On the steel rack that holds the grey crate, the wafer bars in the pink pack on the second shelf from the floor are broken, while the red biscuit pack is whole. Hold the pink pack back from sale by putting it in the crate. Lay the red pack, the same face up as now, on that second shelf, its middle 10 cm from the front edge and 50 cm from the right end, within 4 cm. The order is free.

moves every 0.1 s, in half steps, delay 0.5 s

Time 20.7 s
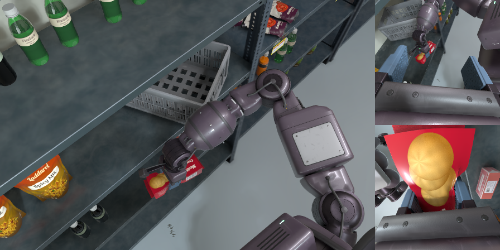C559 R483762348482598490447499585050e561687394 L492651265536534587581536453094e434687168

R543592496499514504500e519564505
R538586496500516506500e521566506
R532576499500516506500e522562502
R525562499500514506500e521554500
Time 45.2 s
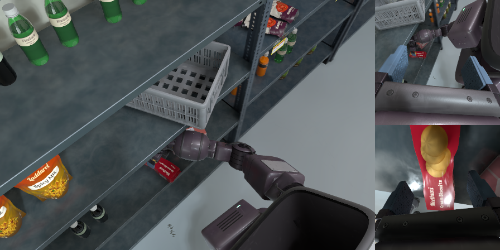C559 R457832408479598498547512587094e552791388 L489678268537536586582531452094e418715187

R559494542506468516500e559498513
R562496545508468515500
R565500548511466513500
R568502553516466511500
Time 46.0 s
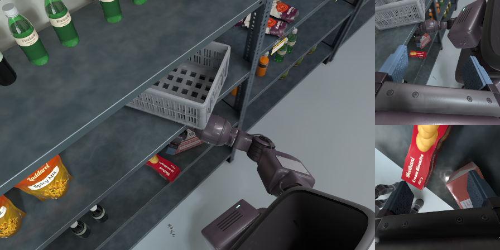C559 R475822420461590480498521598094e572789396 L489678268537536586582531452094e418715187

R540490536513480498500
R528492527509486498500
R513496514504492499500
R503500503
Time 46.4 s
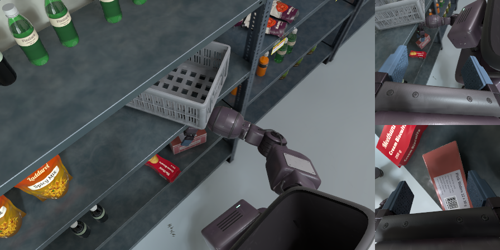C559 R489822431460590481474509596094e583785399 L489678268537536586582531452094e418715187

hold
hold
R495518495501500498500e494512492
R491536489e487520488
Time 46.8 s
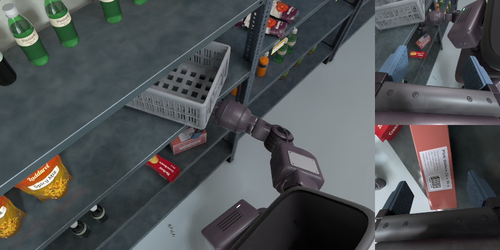C559 R497820439463591484460500592094e588781401 L489678268537536586582531452094e418715187

R487550486499500496500e485522487
R486548490e482518491
R482548491
R483544493
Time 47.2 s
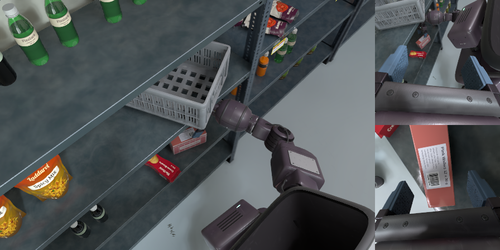C559 R498820440463592484459499591094e588781401 L489678268537536586582531452094e418715187

R486538492
R489530495
R492516498
hold
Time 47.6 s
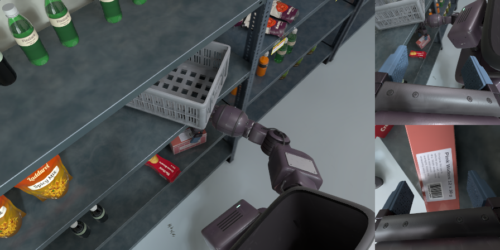C559 R495830437465592484459501591094e585785399 L489678268537536586582531452094e418715187

hold
R500500500502500501460
R500500500500500500460
R502500501500500500460
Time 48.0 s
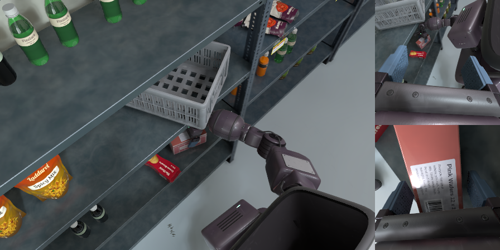C559 R492838436465592484459501591094e582787397 L489678268537536586582531452094e418715187

hold
hold
R500500500500500500465
hold
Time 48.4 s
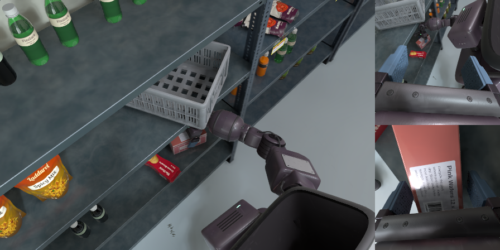C559 R492838436465592484459500591094e581788397 L489678268537536586582531452094e418715187

hold
R501498498
R500486500
R500474500500500500492
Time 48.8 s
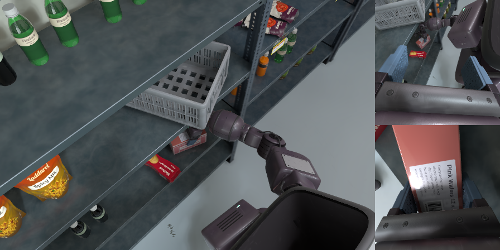C559 R492838436465592484459500591063e581788397 L489678268537536586582531452094e418715187

R498464501
R501460498
R502462501
R504466501
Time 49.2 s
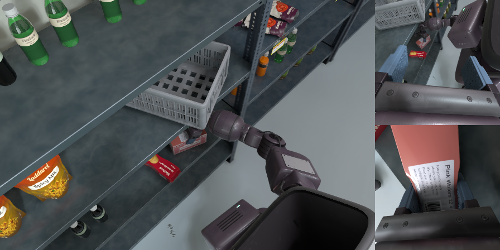C559 R492838436465592484459500591054e581788397 L489678268537536586582531452094e418715187

R501478498
hold
R500498500
hold
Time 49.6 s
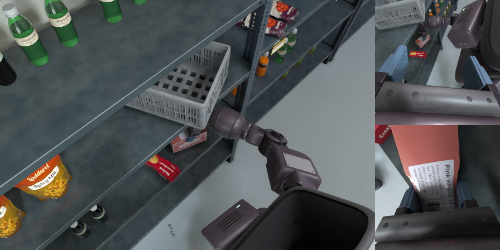C559 R492831436465592484459500591052e583786398 L489678268537536586582531452094e418715187

hold
hold
hold
hold
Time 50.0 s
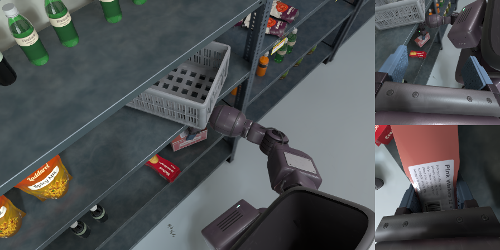C559 R492828436465592484459500591052e584784399 L489678268537536586582531452094e418715187

hold
hold
hold
hold
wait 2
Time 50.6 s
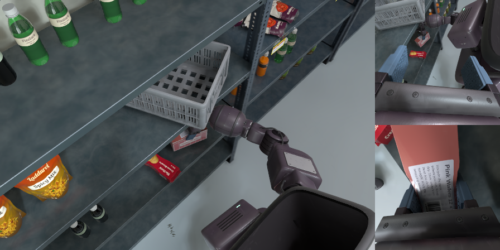C559 R492828436465592484459500591052e584784399 L489678268537536586582531452094e418715187

hold
hold
hold
hold
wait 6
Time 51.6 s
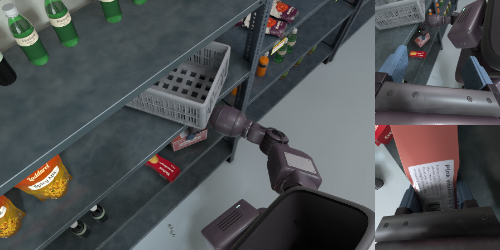C559 R492828436465592484459500591052e584784399 L489678268537536586582531452094e418715187

hold
hold
hold
hold
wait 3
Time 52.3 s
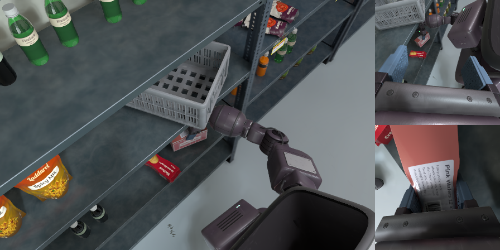C559 R492828436465592484459500591052e584784399 L489678268537536586582531452094e418715187

hold
hold
hold
hold
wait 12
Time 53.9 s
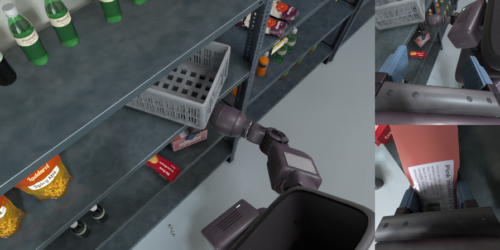C559 R492828436465592484459500591052e584784399 L489678268537536586582531452094e418715187

R522494490500502500500
R548488476e559506492
R574484467499504502500
R584480460499504502500
R593472458499506502500
R594460456
R591450457499504502500
R586442460499504502500e598456478
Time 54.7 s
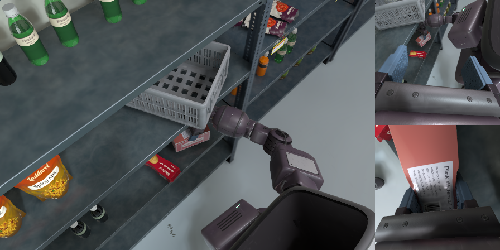C559 R499826433465592485460499592052e594785398 L489678268537536586582531452094e418715187

R581434463499504502500
R576426466501504504500
R569418470505502505500
R562412474507502506500
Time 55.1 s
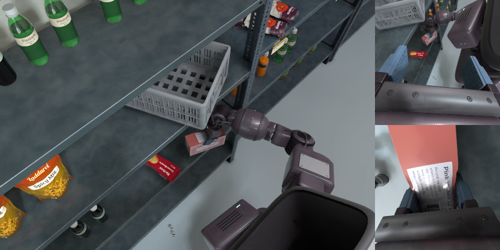C559 R515821425463592486463499593052e612781396 L489678268537536586582531452094e418715187

R552406477509504505500e558462471
R545402482509504505500
R537396486513504506500
R530390488516504509500
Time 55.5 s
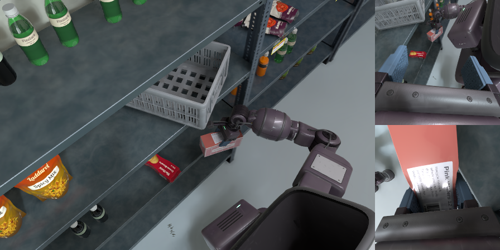C559 R533808417461591488466497594052e631771391 L489678268537536586582531452094e418715187

R526388489520506510500
R523390492522506510500
R520390495526506512500
R516388494527506514500
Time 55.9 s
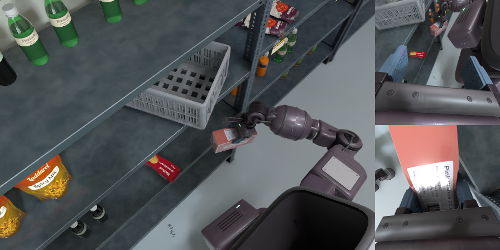C559 R544790412457590495468490594052e644762385 L489678268537536586582531452094e418715187

R514386494529506515500
R512386493531506515500
R510386495531506515500
R508384494533506516500
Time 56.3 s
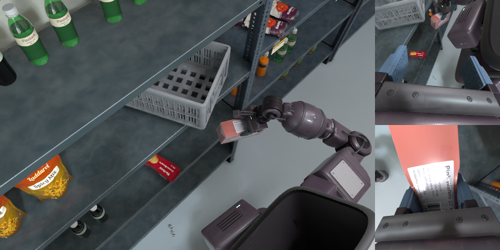C559 R550764409450586511473473593052e650759381 L489678268537536586582531452094e418715187

R503384497533506516500
R499384496535506514500
R490386497535506514500
R484388499535508514500
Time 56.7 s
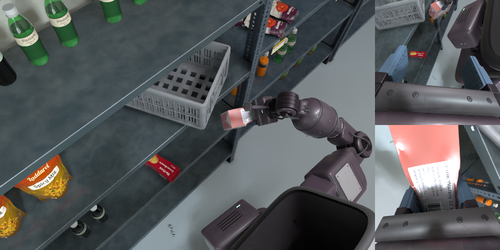C559 R553744408443578528480454587052e649757382 L489678268537536586582531452094e418715187

R469394506536506512500
R455404510537506509500
R436422519534506504500
R420442525534504497500
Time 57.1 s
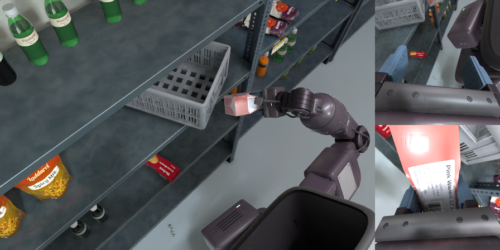C559 R554720407438562547490434574052e646751387 L489678268537536586582531452094e418715187

R406464529531504492500
R401482534527504491500
R398496537524504490500
R399504542520502489500
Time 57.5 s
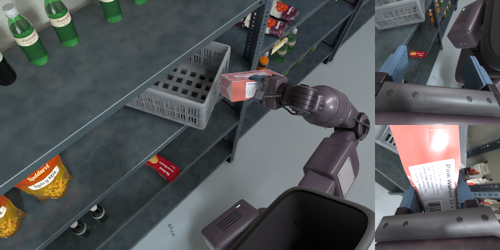C559 R548699408436543564499417555052e641736393 L489678268537536586582531452094e418715187

R400512544515502490500
R403516547510502493500
R409520551503504497500
R416524553496504501500e421444498
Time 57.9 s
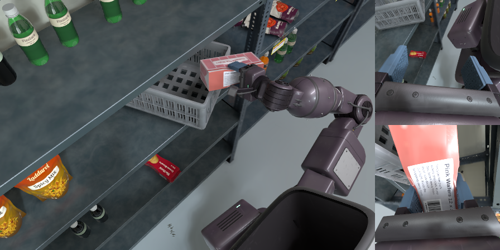C559 R529690414439531573496407536052e633714396 L489678268537536586582531452094e418715187

R424528555488504505500
R432532555483504510500
R448534552478506512500
R463538543475506514500
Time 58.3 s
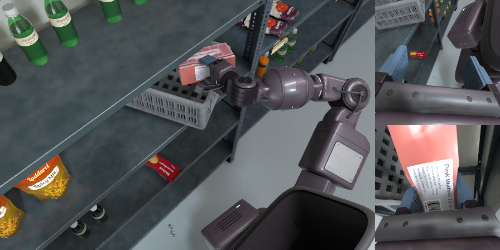C559 R508692423443526578490404525052e620694395 L489678268537536586582531452094e418715187

R480534532478506512500
R490530522483504510500
R497516512490502505500
hold
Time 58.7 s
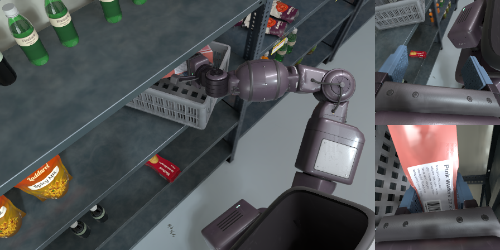C559 R491697434444530577494406533052e604684394 L489678268537536586582531452094e418715187

hold
hold
hold
hold
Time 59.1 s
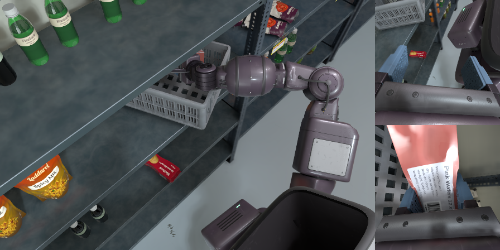C559 R485705441444538574502412547052e597683395 L489678268537536586582531452094e418715187

hold
R501498498
hold
hold
hold
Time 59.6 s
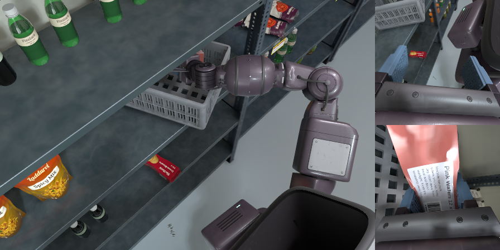C559 R485705442444539573503413549052e597684395 L489678268537536586582531452094e418715187

hold
hold
hold
hold
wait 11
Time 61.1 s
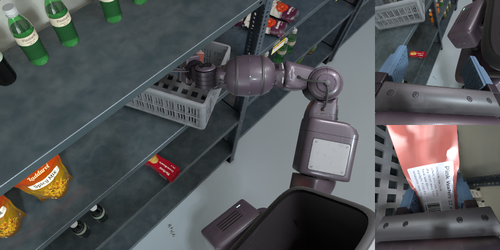C559 R485705442444539573503413549052e597684395 L489678268537536586582531452094e418715187

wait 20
R499508502493502502500
R500518506484504504500
R500528508476508505500
R502532507471510506500
R501534504467510505500
R503534505467510505500
R502530501465510505500
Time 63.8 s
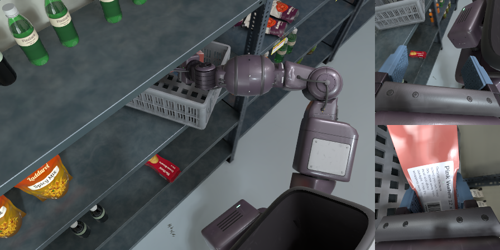C559 R485707442445541572504415552052e597684396 L489678268537536586582531452094e418715187

R502528499465510505500
R504524495466510503500
R504524495466510501500
R504524493465510500500e492510506
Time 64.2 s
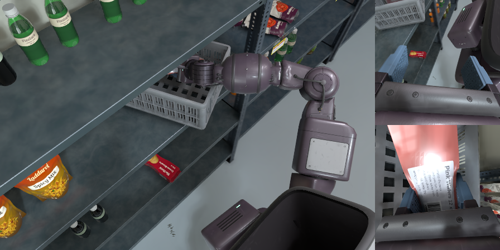C559 R485714444448554566511428569052e595684396 L489678268537536586582531452094e418715187

R505522491465510500500e492510506
R507520491465510500500e492510506
R507516490467510499500e490508505
R507518490468510497500
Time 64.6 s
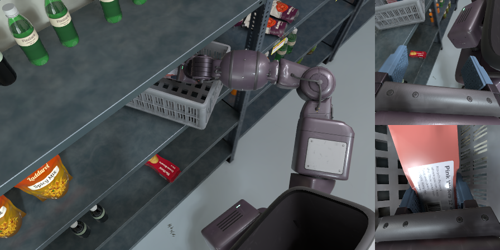C559 R486720443451568554519448583052e593685397 L489678268537536586582531452094e418715187

R507518490468508497500
R507518490471508498500
R505516491476508497500
R505516491481506495500
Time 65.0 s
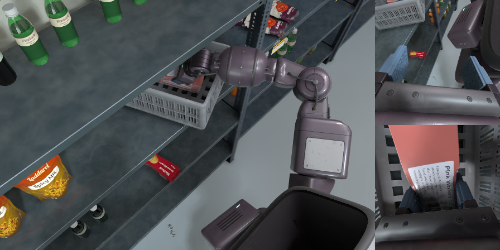C559 R487725442455581538525471592052e591687398 L489678268537536586582531452094e418715187

R505518491483506493500
R507524491487506494500
R506526493493506496500
R503518497497504497500
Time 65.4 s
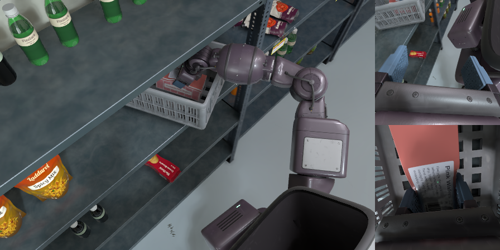C559 R488730440458588522531490595052e589689399 L488678268537536586582531452094e418715187

hold
hold
hold
hold
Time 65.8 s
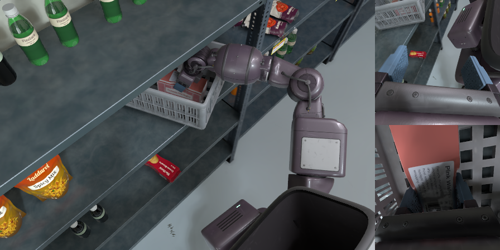C559 R489734438463592514535500594052e587689399 L489678268537536586582531452094e418715187

hold
hold
hold
hold
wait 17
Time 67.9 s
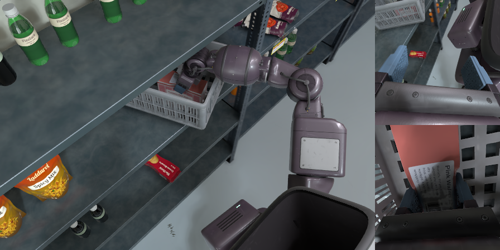C559 R489736438464592514536500593052e586690400 L489678268537536586582531452094e418715187

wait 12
R501500498499500502540
R501500498499500502540
R500500500500500500540
R500500500500502500540
R500500500500502500530
hold
hold
R502484499501498502500
R507462498501498504500
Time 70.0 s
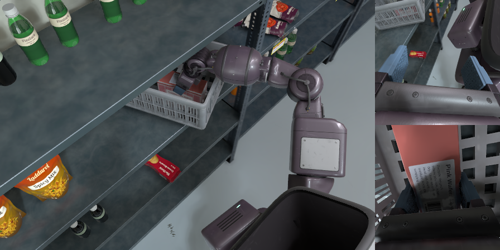C559 R489736438464592514536500593072e587690400 L489678268537536586582531452094e418715187

R502450499507498512500
R492452500517496521500
R485462502524492524500
R482470505529490521500
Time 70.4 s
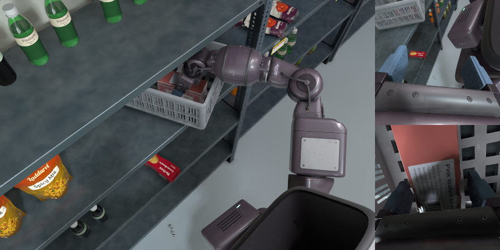C559 R489735438464592514536500593094e587690399 L488678268537536586582531452094e418715187

R480474505532488518500
R480476505535488514500e512504501
R484476506536488512500
R486478506537486509500
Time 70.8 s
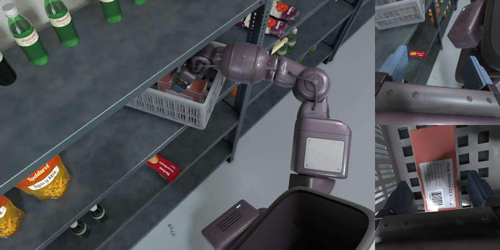C559 R489726438454586520534497594094e591688399 L489678268537536586582531452094e418715187

R488476507538486507500
R490476507536488504500
R492476506537488502500
R493474504537488500500
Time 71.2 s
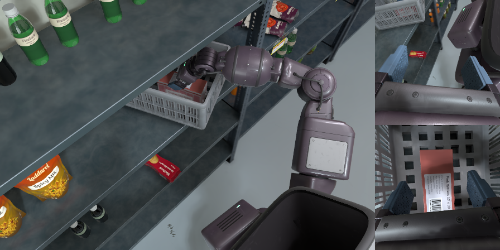C559 R485721438442574535527478594094e595688398 L489678268537536586582531452094e418715187

R494474500538488498500
R496470499536488498500
R499470496537488494500
R502468492538490492500
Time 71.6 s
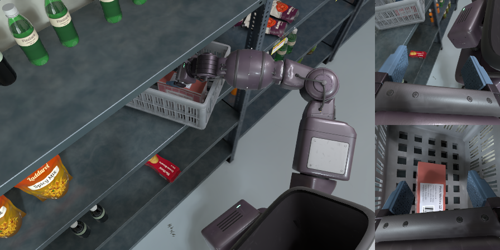C559 R482716440435560546520455587094e597688398 L489678268537536586582531452094e418715187

R504466487538490492500
R507464481536492490500
R513462475535492487500
R520462466535492485500
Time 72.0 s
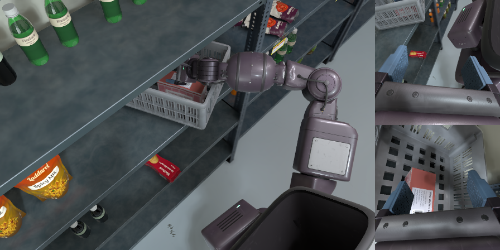C559 R481710440431547555512433573094e598687398 L489678268537536586582531452094e418715187

R532464455534494485500e536510498
R544468442534494485500
R556470435529494487500
R562470428522494490500
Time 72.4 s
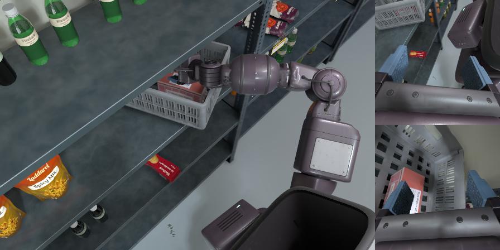C559 R482703437430536561502415552094e601686397 L489678268537536586582531452094e418715187

R568472424517496492500
R569474418512496493500
R572476416506496493500
R572478416504496495500
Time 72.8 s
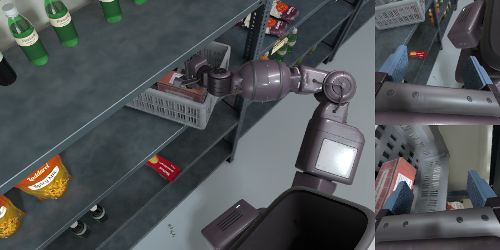C559 R490696427430528565490405530094e608688396 L488678268537536586582531452094e418715187

R567480419501496496500
R561484426499496498500
R553488438499496498500
R544490448
